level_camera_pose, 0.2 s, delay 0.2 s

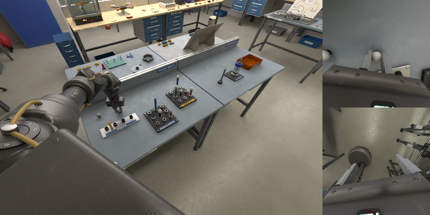R 603 404 -49, 0 100 0, 85 0 -52, 110. L -304 756 632, 0 100 0, 100 0 6, 25. Base. Head 32 49. Camera 777, 0 75 66, 100 0 0
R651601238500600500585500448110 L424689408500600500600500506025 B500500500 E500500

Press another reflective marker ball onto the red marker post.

L433678407500600500600500506000
